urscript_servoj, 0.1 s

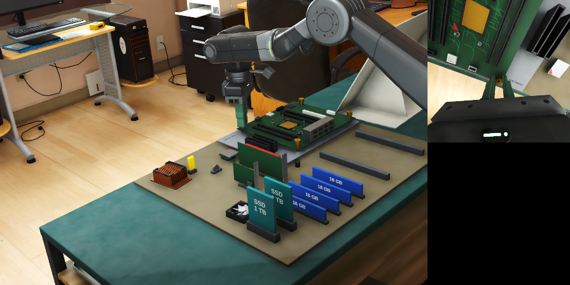R joints -4 71 29 0 80 156, 799 -15 49, 0 0 -100, -46 89 0, 15. Torso joints 475. Base. Camera -230 970 670, 69 -58 -43, -68 -73 -10
servoj([-0.0666, 1.2342, 0.5089, 0.0017, 1.4008, 2.7273])
rq_move(221)
set_torso([0.475])
set_base([0.000, 0.000, 0.0000])

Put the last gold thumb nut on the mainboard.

servoj([-0.0654, 1.2376, 0.5066, 0.0023, 1.4002, 2.9178])
rq_move(255)
set_base([0.000, 0.000, 0.0003])
